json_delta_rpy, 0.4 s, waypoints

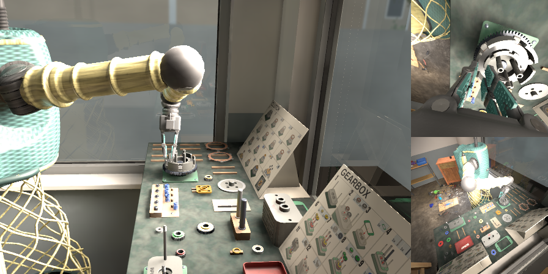R 542 -259 103, -18 -24 -95, 88 -48 -4, 18. Base. Camera -70 -1436 640, 52 79 -33, 84 -54 3

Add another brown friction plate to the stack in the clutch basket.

{"arm": {"position": {"x": 7.8, "y": 3.2, "z": 23.6}, "rotation": {"roll": 0.0, "pitch": 0.0, "yaw": 0.5}, "grip": 0.19}}
